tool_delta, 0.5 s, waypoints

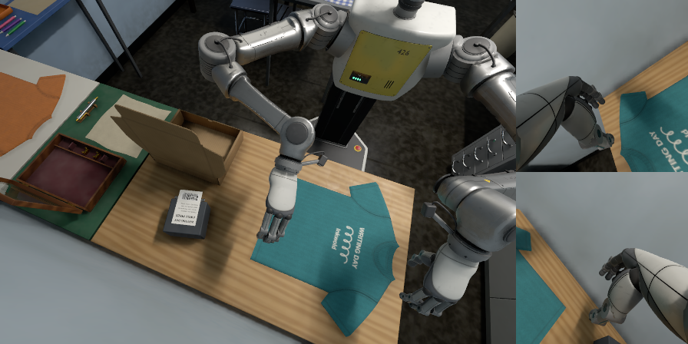R 41 603 141, -30 90 -30, -10 -34 -93, 71, tips 12 8 134, 25 96 135, 6 95 135, -11 96 131. L 369 607 9, 0 100 0, 35 0 94, 64, tips 13 -14 134, 25 -94 136, 6 -94 135, -11 -95 131. Base. Camera 812, 1 90 43, 100 -1 0

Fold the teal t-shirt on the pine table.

R512487559523514514491t500504500i500494500m500496500r500496500 L490491560500500501499t499500500i500506499m500503500r500506500 B500500500
